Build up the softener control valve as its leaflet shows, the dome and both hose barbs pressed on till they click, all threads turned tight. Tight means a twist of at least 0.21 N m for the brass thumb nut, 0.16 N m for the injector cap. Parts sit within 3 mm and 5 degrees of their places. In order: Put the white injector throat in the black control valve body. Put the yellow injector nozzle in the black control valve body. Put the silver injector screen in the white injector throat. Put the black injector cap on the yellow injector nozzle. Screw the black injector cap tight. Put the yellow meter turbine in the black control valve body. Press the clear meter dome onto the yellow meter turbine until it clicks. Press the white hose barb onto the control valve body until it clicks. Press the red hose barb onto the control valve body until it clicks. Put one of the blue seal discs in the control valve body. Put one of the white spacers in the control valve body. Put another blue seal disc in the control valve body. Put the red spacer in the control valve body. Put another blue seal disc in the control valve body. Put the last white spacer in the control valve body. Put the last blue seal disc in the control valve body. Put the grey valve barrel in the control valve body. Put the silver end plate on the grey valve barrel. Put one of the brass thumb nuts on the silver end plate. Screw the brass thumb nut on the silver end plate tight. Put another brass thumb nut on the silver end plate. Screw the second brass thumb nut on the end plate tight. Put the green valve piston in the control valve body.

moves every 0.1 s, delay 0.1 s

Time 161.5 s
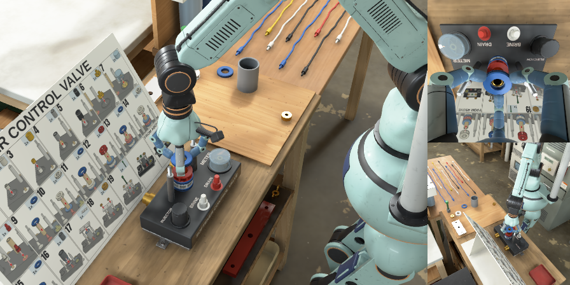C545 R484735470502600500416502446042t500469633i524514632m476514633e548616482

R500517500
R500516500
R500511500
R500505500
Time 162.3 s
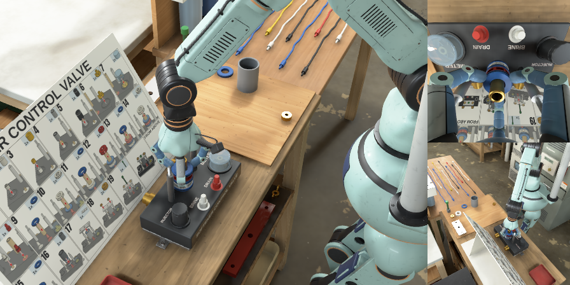C545 R484743470501600500416501446042t500469633i524514632m476515633e545620481

R500496500t500498503i502501500m498501500
R500492500t500496505i503502500m496502500
R500486500t500490511i511506510m488506510
R500479500t500489511i512507513m488507513
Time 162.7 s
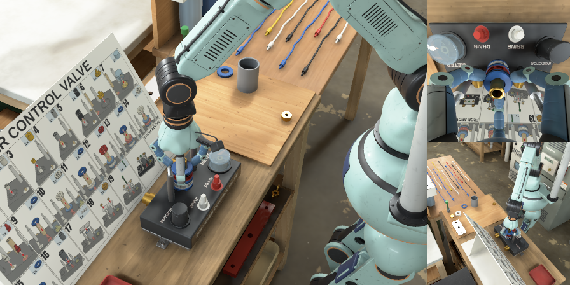C545 R484740470502600500416502446048t500466637i526516633m473516633e546618481

R500472500t500494506i509505510m491504510
R500469501500499499500t500498502
R500469506500498499500t500499500m501499500
R500473512500497500500t500500499
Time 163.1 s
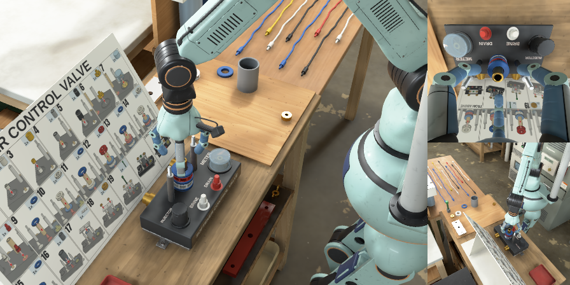C545 R484728471502600500417502445070t500459646i537522645m462522645e552613483

R501479523500495500500t500499499
R501485533500493500500
R501492543500491500500
R501498549500489500500
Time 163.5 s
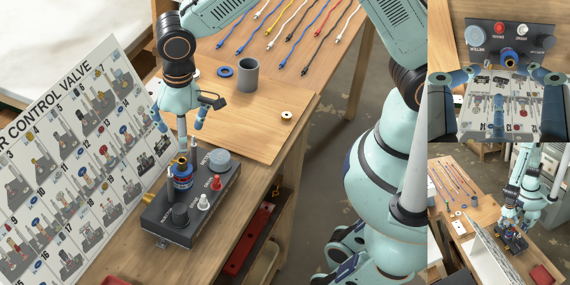C545 R484720480501600500421501439070t500458645i537522645m463521645e556610487

R501503552500488500500
R501506552500488500500
R502509552501489500500
R502511552501489500500
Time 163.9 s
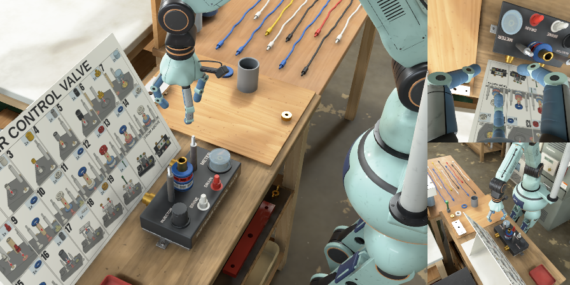C545 R485721502501600499432501426070t500457645i537522645m463521645e556611495

R501512552500488501500
R501514552500488501500
R502515551501489500500
R502516550501489500500
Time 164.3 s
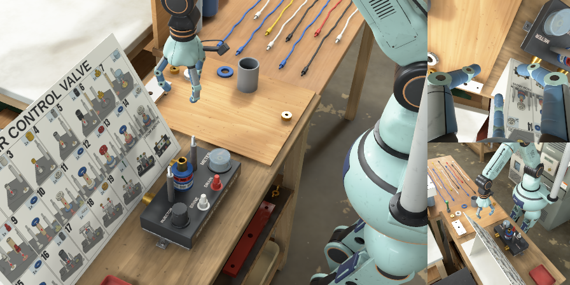C545 R485726525501600499446500416070t500457645i537522645m463521645e553614505

R501517550501489501500
R501518550501489501500
R502520550500489500500
R502521548500489500500
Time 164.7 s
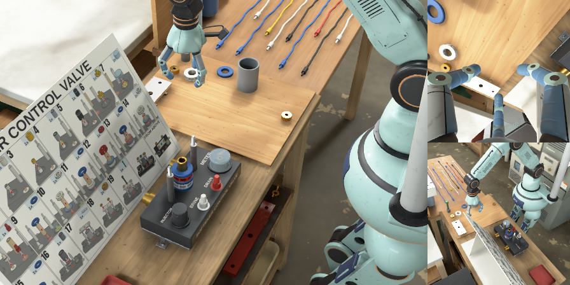C545 R486734550501600499463500407070t500457645i537522645m463521645e548624519

R501522548501489501500
R501523547501489501500
R502525545501490500500
R501526541501491500500
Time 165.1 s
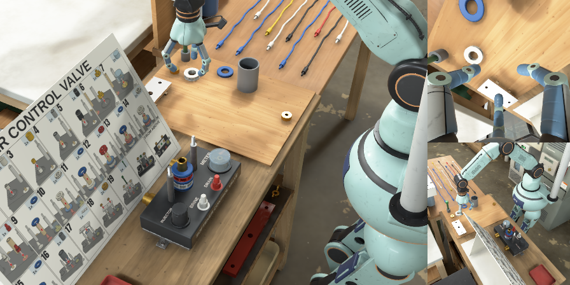C545 R486743568500600499478499403070t500457645i537522645m463521645e546632528

R500524529501493501500
R500520517500496501500
R500511507
hold
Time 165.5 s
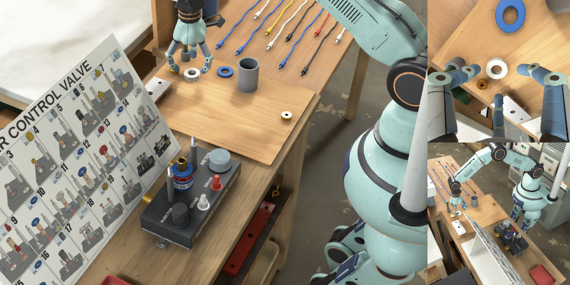C545 R487753581500600499488499401070t500457645i537522645m463521645e543643536

R500500500501500500500
hold
hold
R500509500t500504496i495497494m504497494
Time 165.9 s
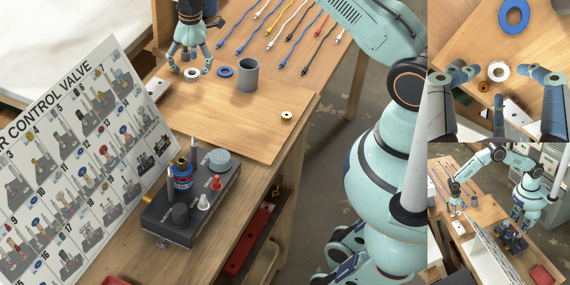C545 R487754582500600499488500401070t500457645i537522645m463521645e543643537

R500518500t500505494
R500520500t500505494i496497494m504498494
R500517500501501501500t500505494i496498494m504498494
R500514499i496498494m504498494
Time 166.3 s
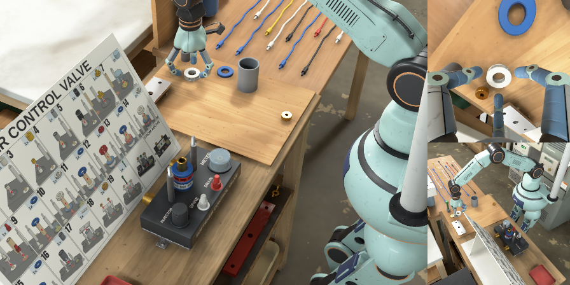C545 R487760582500600499488499401059t500462640i532519639m468518639e542647538

R500510499500500500500i496498495m504498495
R500505500t500501498i496497497m504498497
Rt500502498i496497499m504498499
Rt500503498m504498500
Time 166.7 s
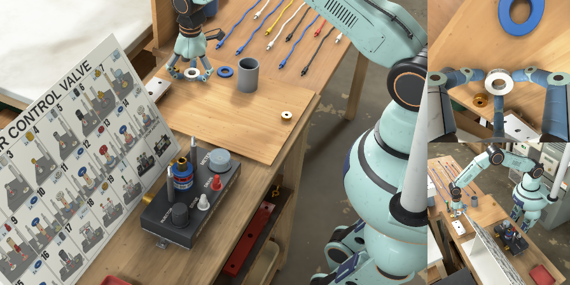C545 R487764582500600500488500401050t500465635i527516633m472516633e541649538

Rt500504498i495497500m504497500
Rt500504499i495498500m505497500
Rt500499501i499500500m501499500
R500498500t500501500i497498498m504498498
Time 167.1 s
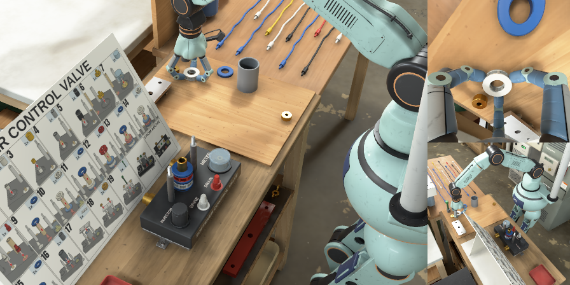C545 R487764582500600500488500401042t500468633i524513633m476514633e541649538

R500495500t500504499i494496496m507496496
R500490500t500507498i491495495m509495495
R500484500i492496496
R500479495500501500500t500506497
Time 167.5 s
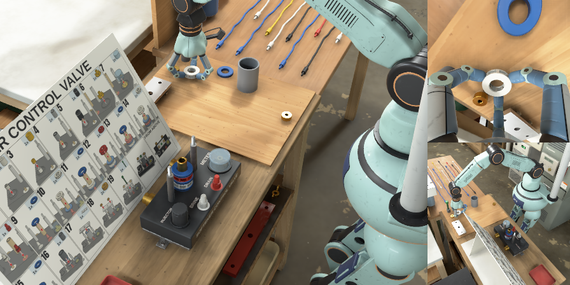C545 R487762582500600500488500401040t500469634i523513632m477513632e541648538

R500475486500503500500
R499473474500506500500
R499472462500509500500t500505498
R499473455500510500500
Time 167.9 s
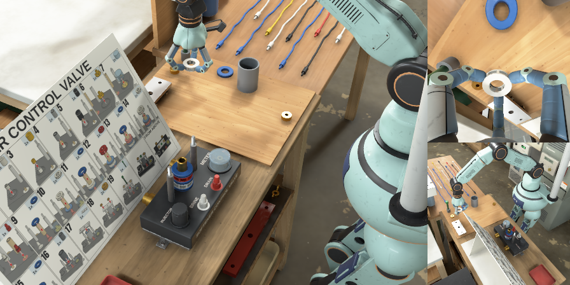C545 R486750574499600500481500402040t500469633i523513632m477513632e544635530

R498475453499510499500
R498477452499511499500
R498479451499511500500
R498480450499511500500
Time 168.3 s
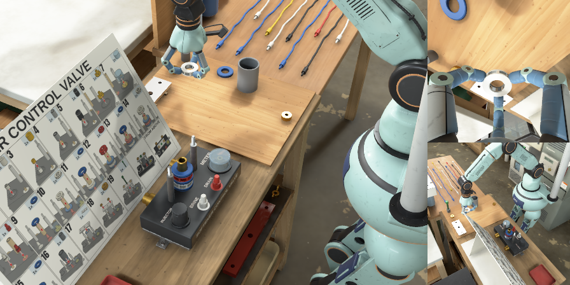C545 R486741556500600500467500406040t500469633i523513632m477513632e547626521

R498481450499511499500
R498482450499511499500
R498483449499511500500
R498484449499511500500
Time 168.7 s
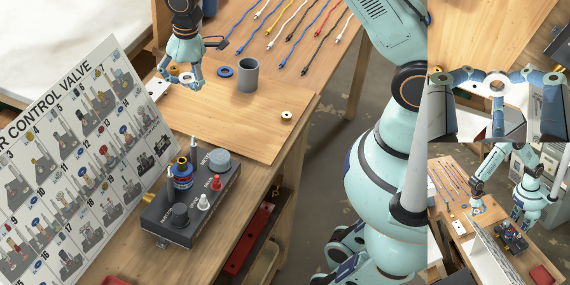C545 R485732534500600500452500412040t500469633i523513632m477513632e551618509

R499485449499511499500
R498487449499512499500
R497488448500512500500
R498490447500512500500
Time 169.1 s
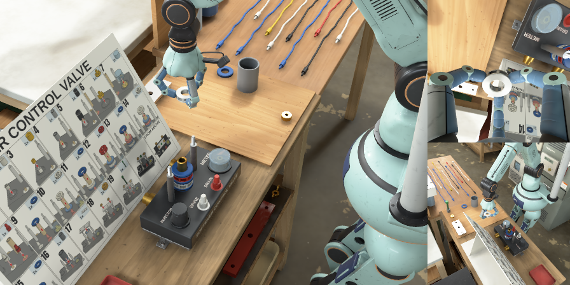C545 R485726512500600500437500422040t500469633i523513632m477513632e554612499

R499492448499511500500
R498495448499511500500
R498500449499512500500
R498506455499510500500
